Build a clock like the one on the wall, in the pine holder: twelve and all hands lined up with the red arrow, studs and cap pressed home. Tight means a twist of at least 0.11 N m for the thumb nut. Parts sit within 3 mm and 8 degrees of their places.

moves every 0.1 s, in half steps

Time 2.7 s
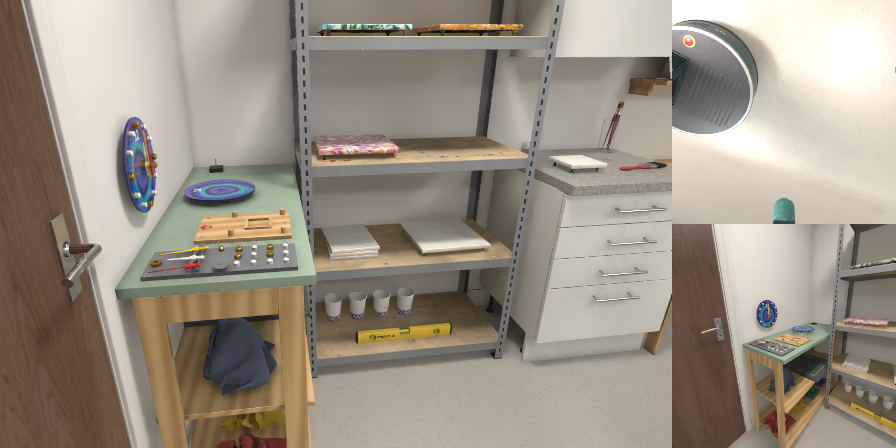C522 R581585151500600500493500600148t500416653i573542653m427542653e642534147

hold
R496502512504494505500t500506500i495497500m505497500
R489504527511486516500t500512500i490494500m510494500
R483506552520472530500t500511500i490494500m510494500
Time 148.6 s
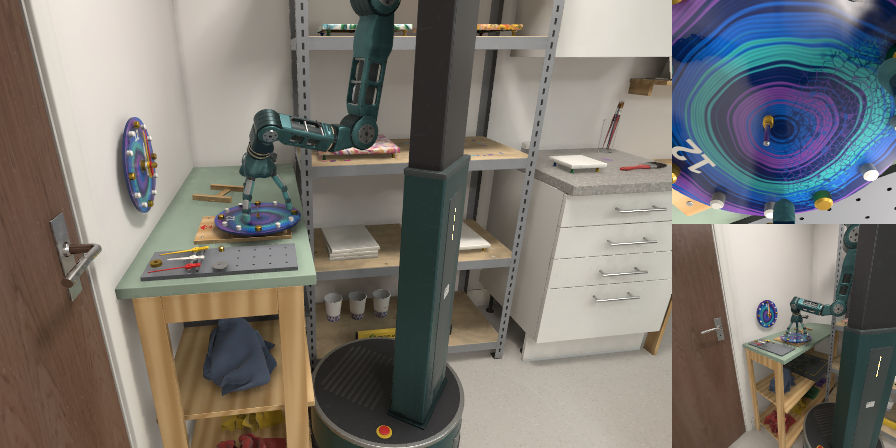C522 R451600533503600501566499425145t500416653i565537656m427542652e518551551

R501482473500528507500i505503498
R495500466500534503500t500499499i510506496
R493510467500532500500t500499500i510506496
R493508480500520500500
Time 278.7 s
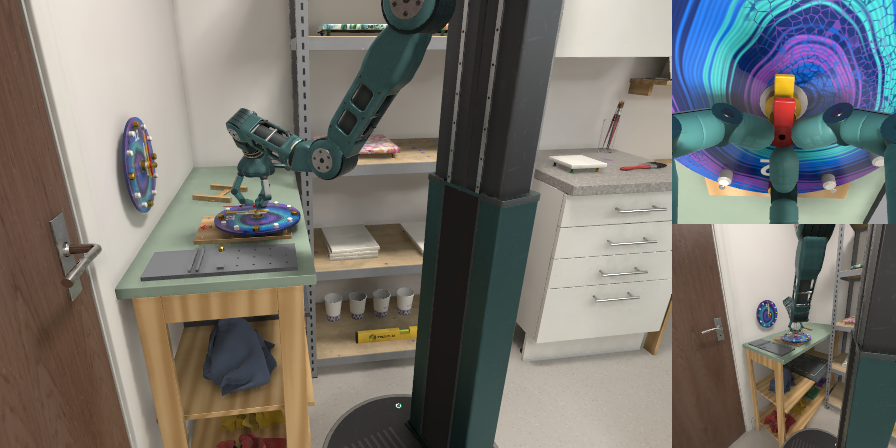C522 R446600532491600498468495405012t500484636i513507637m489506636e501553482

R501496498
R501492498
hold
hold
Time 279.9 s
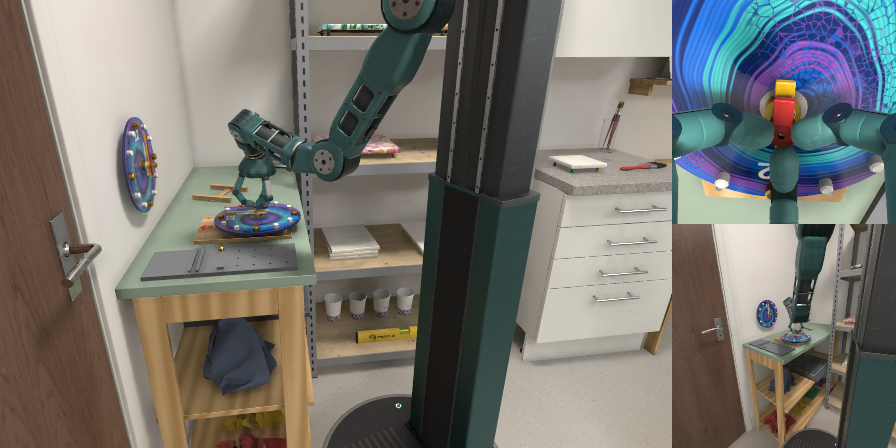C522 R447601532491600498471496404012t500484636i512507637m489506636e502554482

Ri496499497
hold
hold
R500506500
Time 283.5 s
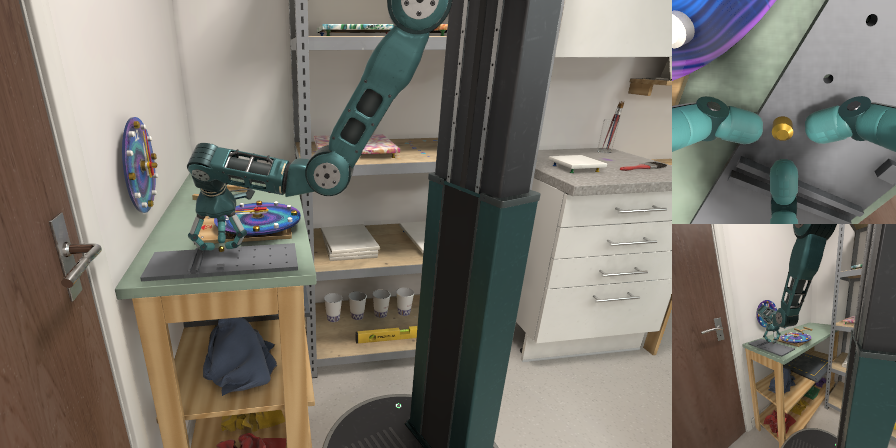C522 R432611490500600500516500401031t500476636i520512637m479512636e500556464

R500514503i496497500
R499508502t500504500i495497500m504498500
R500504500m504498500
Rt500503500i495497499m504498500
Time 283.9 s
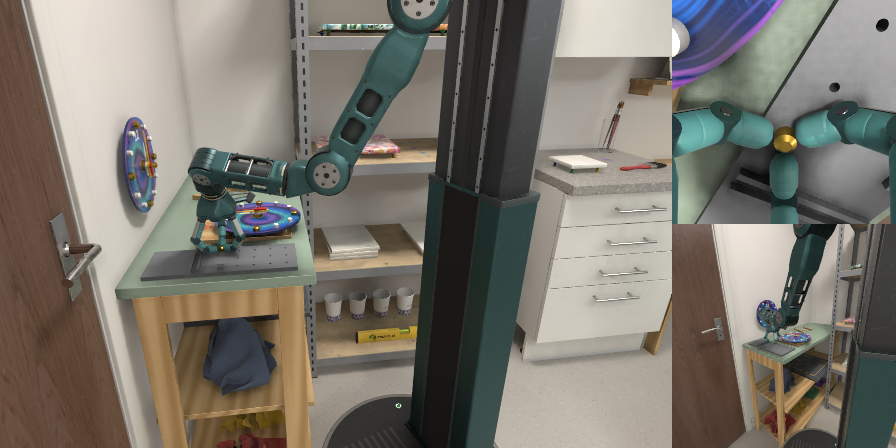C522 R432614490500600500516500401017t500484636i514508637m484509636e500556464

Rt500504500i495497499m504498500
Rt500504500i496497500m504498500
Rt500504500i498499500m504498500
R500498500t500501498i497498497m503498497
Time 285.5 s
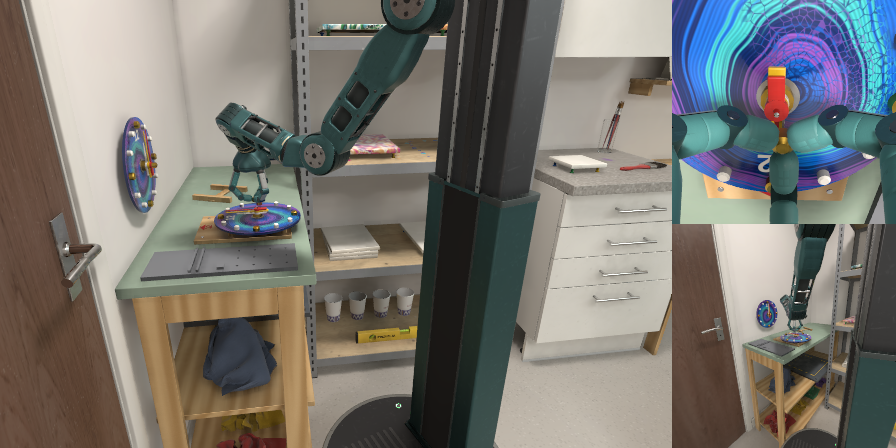C522 R447596532500600499466499406009t500487635i510506636m488507635e497551483

R504516505i493496494m507496495
R500506500
Ri493496495
hold
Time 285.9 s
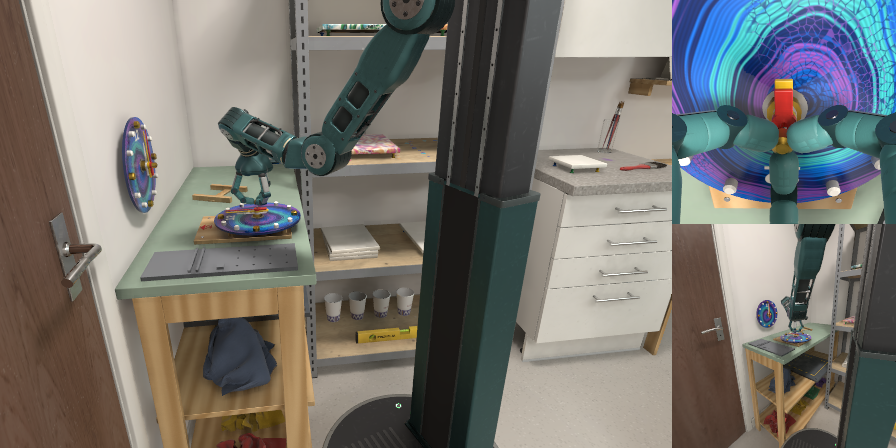C522 R447598532500600500465500406009t500487635i510506635m488507635e498551483

hold
R501504498
R500510497498500499500
R500510497
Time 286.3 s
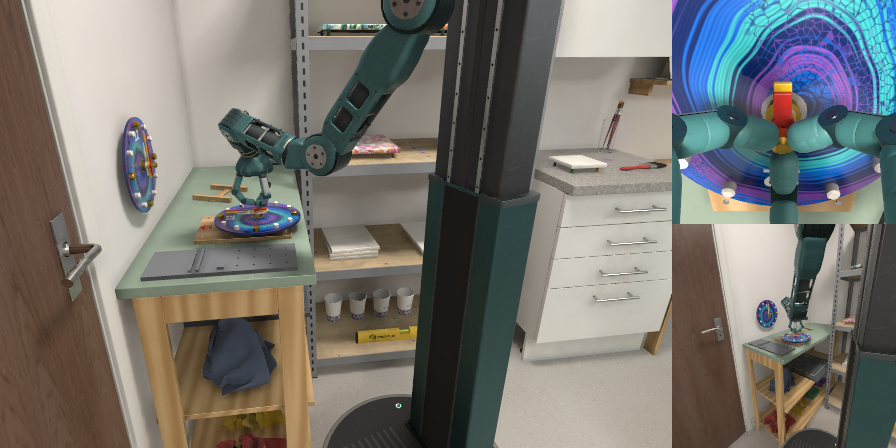C522 R447600532500600500465500406009t500487635i510506635m488507635e498551483

R500508500
R500508500
R500506500
hold
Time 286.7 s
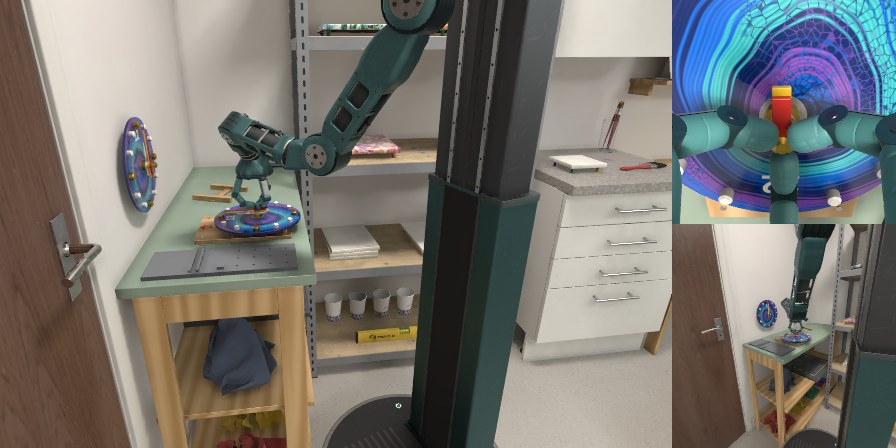C522 R447601532500600500465500406009t500487635i510506635m488507635e498551483

hold
R500502500t500508495i488493490m512493491
R500506500t500514489i481489481m519489483
R500512500t500516488i479488479m521488481
R501518498t500517486i477486476m523487478
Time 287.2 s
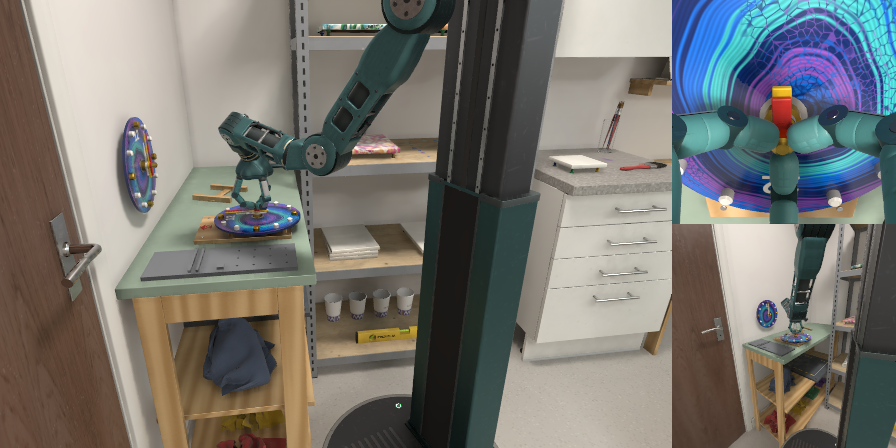C522 R447601532500600500465500406009t500487635i510506635m488507635e498551483

R501524498t500519484i475485473m525486475
R501530498
R501534498i475486474
R501536498
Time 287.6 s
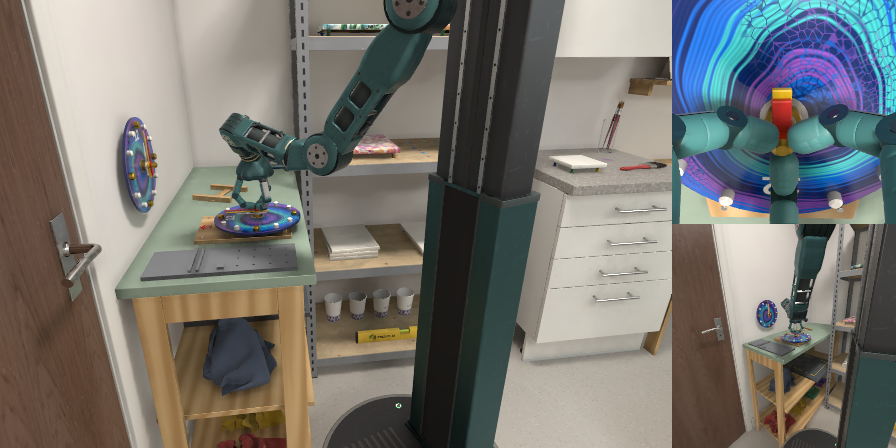C522 R447602532499600501465500406009t500487634i510506634m488507634e498551483

hold
hold
R500524500
R500516500
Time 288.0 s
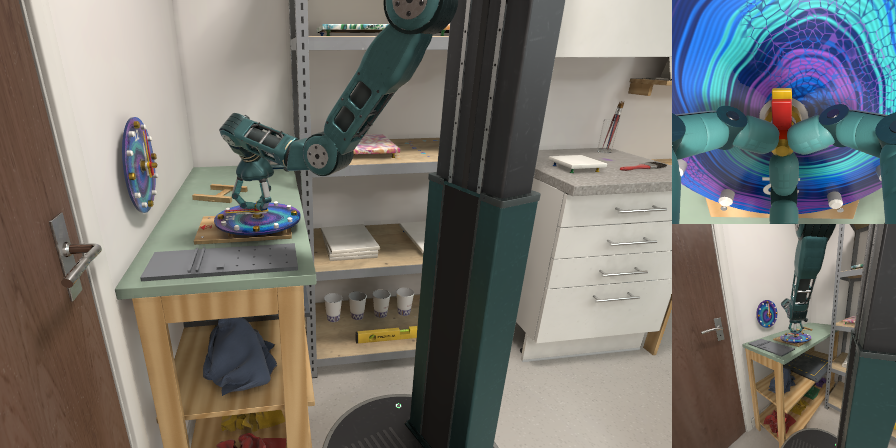C522 R447602532499600501465500406009t500487634i510506634m488507634e498551483

R500508500
R500500500
R500498500
R500496500
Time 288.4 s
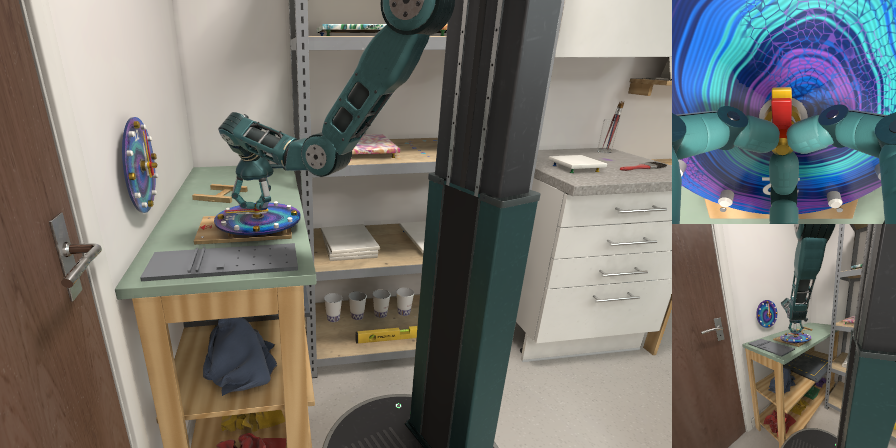C522 R447601532500600499465500406009t500487635i510506635m488507635e498551483

hold
Rt500517486i478487478m522487479
Rt500516487i479488479m521488480
Rt500518485i477487476m523487477
Rt500515489i481489482m519489483
Rt500505497i492496495m508496495
R500500500t500499500i500500501m500500501
Rt500498500i501501500m499501500
Rt500498500i502501500m498501500
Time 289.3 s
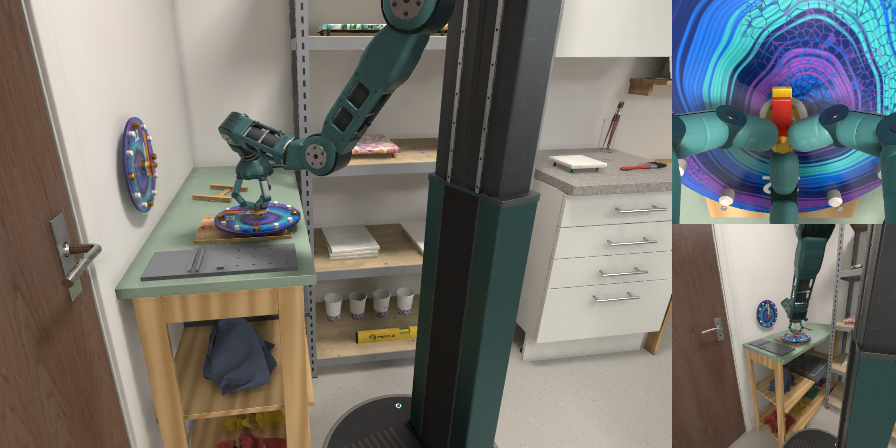C522 R447601532500600500465500406012t500486636i511506636m487508636e498551483

Rt500498499i502501499m498501499
R500500500t500494500i506503500m495503500
R501492498t500492500i509505500m493504500
R501484498t500493501i507504501m495503501
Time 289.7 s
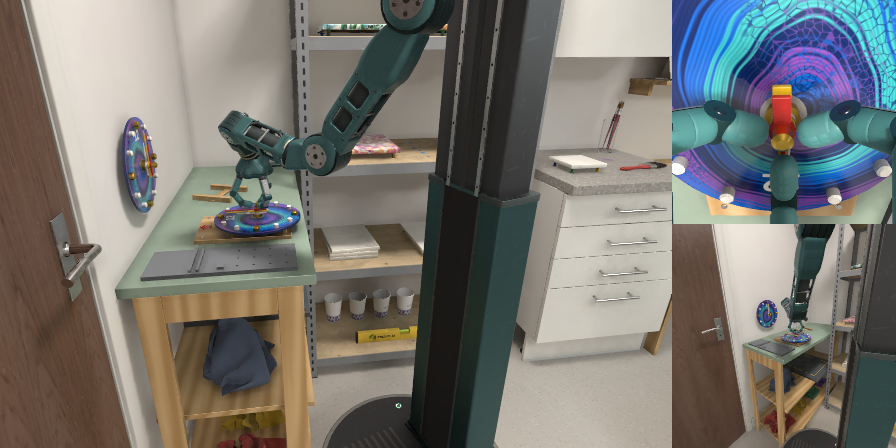C522 R447600532500600500465500406025t500479636i517510636m482511635e498551483

R504480501
R508478503
R509478504
R508478506
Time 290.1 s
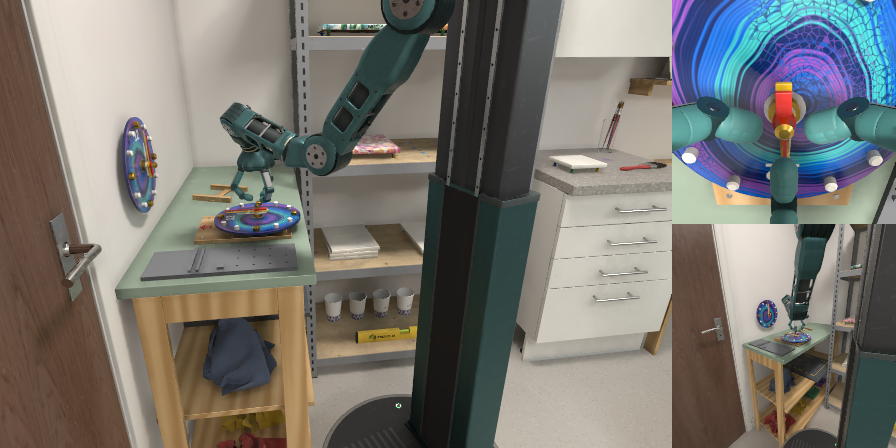C522 R449595533500600500465500406030t500476636i520511636m480511636e498551484

R505486504
hold
hold
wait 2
R509490502500498500500t500495500i505503500m495503500
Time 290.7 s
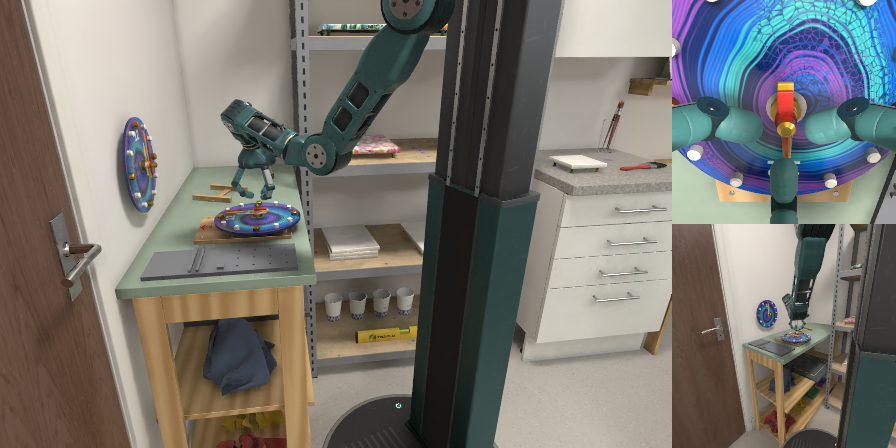C522 R449594533500600500465500406030t500476636i520511636m480511636e498551484

R521476506500496500500t500490502i510506503m490506503
R536460509500492500500t500487507i514508510m486508510
R547450514500490500500t500485515i513507514m484509516
R552444514500488500500t500484513i515509512m484509513
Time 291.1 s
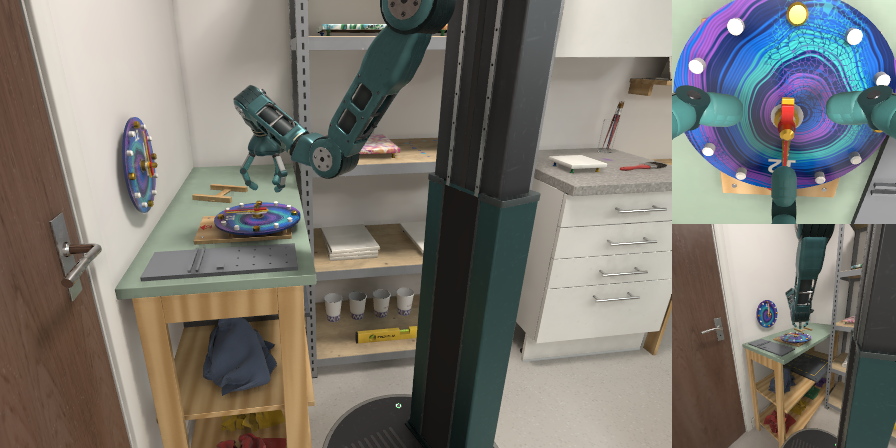C522 R458584536500600500471500404065t500460647i535520648m464521649e502553484

R549444515500488500500t500483508i516509507m485509507
R537458511501492498500t500481503i517510503m485509502
R525472507501494498500t500480501i517510501m484509500
R513486503t500480500i516509500m484509500
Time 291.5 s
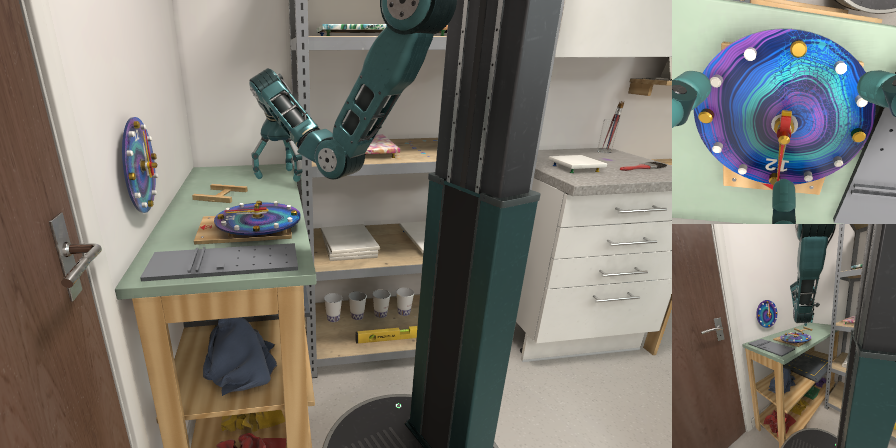C522 R465576538500600501477501403111t500436653i555532653m445532653e505554486

Rt500483499i516509499m484509499
Rt500483499i516509499m484509499
Rt500489500
Rt500492500
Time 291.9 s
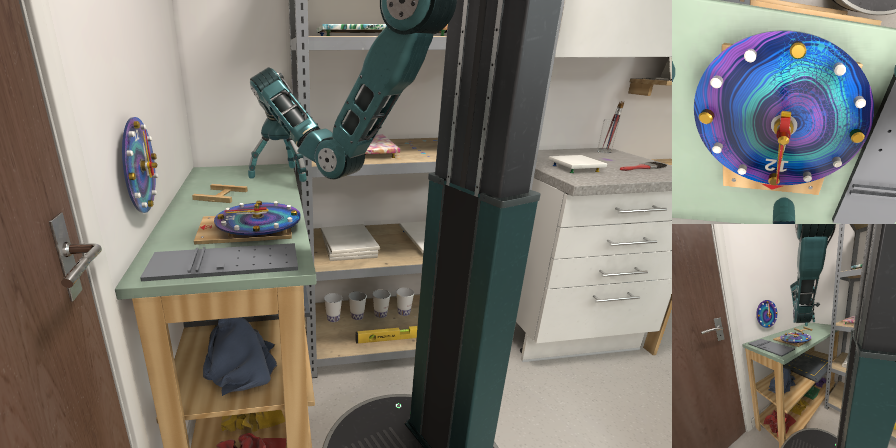C522 R465576538500600500477501403148t500417652i573542652m427542652e505554486

Rt500497500
Rt500499500
hold
Rt500501500
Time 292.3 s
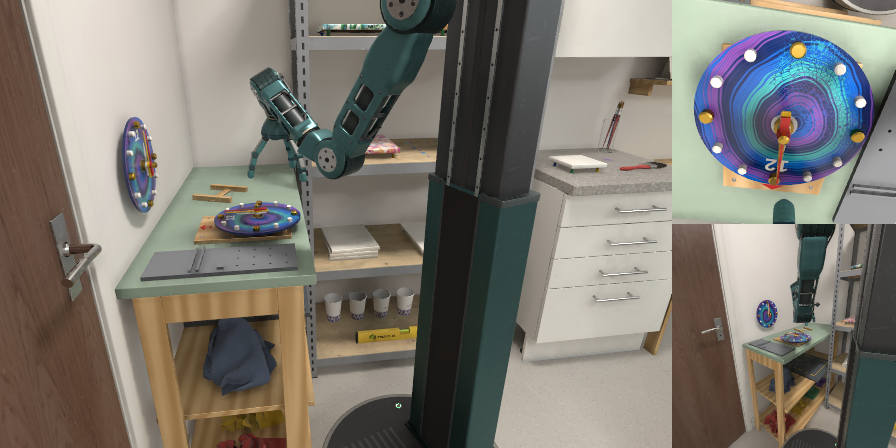C522 R465576538500600500477501403148t500415652i573542652m427542652e505554486

hold
hold
hold
hold
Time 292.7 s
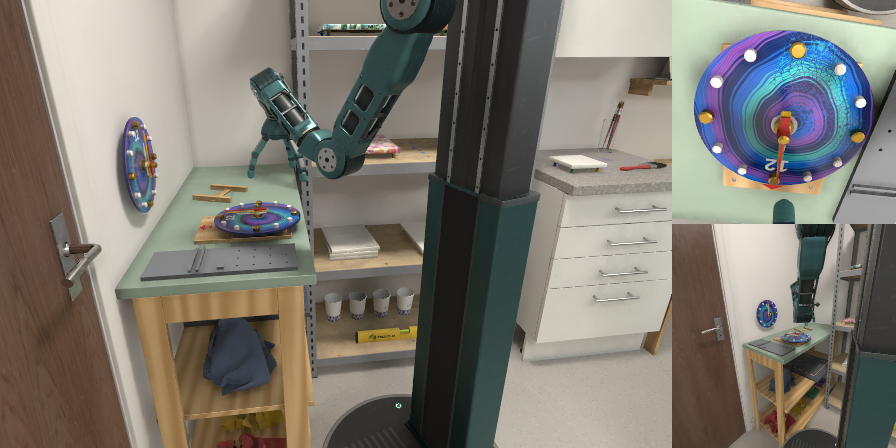C522 R465576538500600500477501403148t500416652i573542652m427542652e505554486

hold
hold
hold
hold
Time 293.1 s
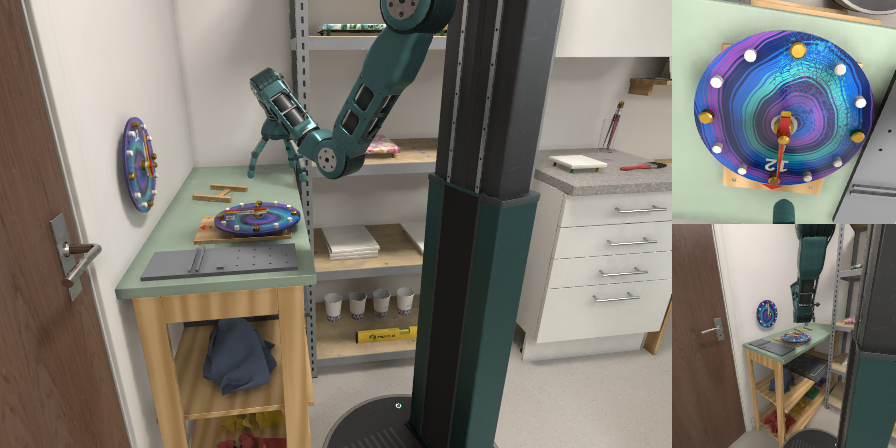C522 R465576538500600500477501403148t500416652i573542652m427542652e505554486

done
